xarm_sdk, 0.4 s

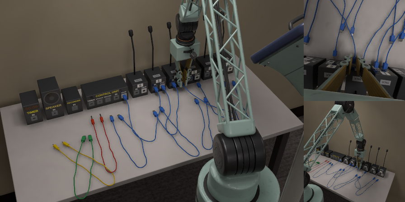R -114 -713 54, 0 0 -100, 100 1 0, 14. Base. Camera 625 729 1317, -28 -70 -65, -93 37 0
arm.set_servo_cartesian([-114.2, -712.9, 53.9, -180.0, 0.1, 90.5])
arm.set_gripper_position(69)
base.move(0.0, 0.0, 0.0)

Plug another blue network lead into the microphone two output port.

arm.set_servo_cartesian([-113.9, -721.8, 53.1, -180.0, 0.0, 90.5])
arm.set_gripper_position(0)
base.move(-0.2, 0.0, 0.0)
